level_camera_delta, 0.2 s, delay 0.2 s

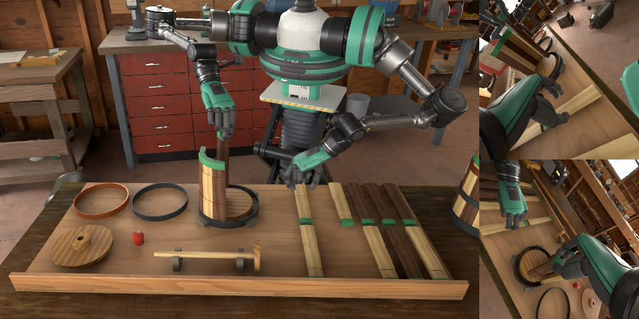R -45 444 877, -3 100 -6, 47 -4 -88, 10, tips 15 37 125, 21 62 127, 4 61 128, -10 40 66, -21 39 60. L 178 607 859, -2 100 -3, 100 2 -6, 40, tips 15 -20 124, 24 -74 125, 6 -74 125, -10 -40 66, -21 -39 60. Base. Camera 1440, 0 52 86, 100 1 0

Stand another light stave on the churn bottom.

R449507528491457501490t500512496i500495499m501493497r500500500l499500500 L500518500503496498499t500500500i500501500r500500500l500500500 B500500500
